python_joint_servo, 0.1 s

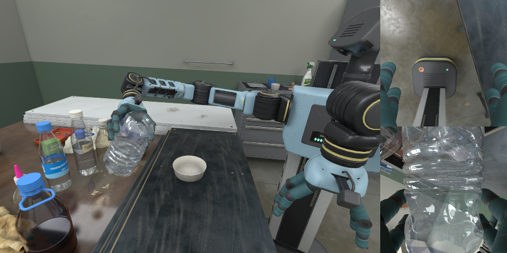R joints 89 97 -77 73 -36 74 -6, 478 -534 211, 67 58 -46, -74 53 -41, 82, tips 19 -48 131, 19 50 132, -19 48 132, -19 -48 132. L joints 110 -5 -93 63 -70 94 -22, 467 -86 150, 0 0 -100, 0 -100 0, 112, tips 19 66 131, 19 -66 131, -19 -66 131, -19 66 131. Torso joints 567. Camera 813 -192 440, -82 -41 -39, -46 89 4
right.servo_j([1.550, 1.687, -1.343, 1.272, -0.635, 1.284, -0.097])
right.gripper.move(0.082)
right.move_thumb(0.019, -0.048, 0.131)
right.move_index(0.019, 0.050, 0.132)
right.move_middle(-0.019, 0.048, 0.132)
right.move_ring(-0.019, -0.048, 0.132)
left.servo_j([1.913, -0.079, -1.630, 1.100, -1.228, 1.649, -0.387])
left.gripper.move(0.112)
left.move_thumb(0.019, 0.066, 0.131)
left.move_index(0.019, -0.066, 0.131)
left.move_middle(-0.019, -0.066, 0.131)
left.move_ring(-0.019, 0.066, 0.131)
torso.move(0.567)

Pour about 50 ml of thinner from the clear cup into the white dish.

right.servo_j([1.560, 1.699, -1.310, 1.322, -0.681, 1.399, -0.208])
right.gripper.move(0.067)
right.move_thumb(0.019, -0.035, 0.131)
right.move_index(0.019, 0.027, 0.131)
right.move_middle(-0.019, 0.026, 0.131)
right.move_ring(-0.019, -0.026, 0.131)
left.servo_j([1.913, -0.078, -1.630, 1.102, -1.228, 1.648, -0.386])
